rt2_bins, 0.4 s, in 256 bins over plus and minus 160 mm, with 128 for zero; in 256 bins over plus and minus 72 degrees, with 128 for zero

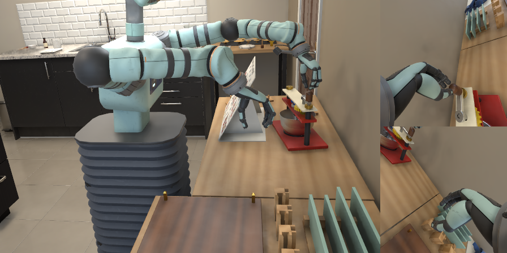R 450 -369 253, 0 0 -100, 98 20 0, 39, tips 12 13 104, 20 65 105, 5 66 105. L 644 11 245, 0 0 -100, -71 71 0, 9, tips 13 -27 104, 20 -48 106, 5 -49 105. Base. Camera 438 -1272 605, -17 92 -36, 99 15 -7

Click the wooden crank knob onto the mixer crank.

0 128 128 128 128 128 128 130 128 128 128 128 128 128 128 128 128 127 128 123 128 128 128 255 128 126 128 127 129 128 128 129 128 128 128 128
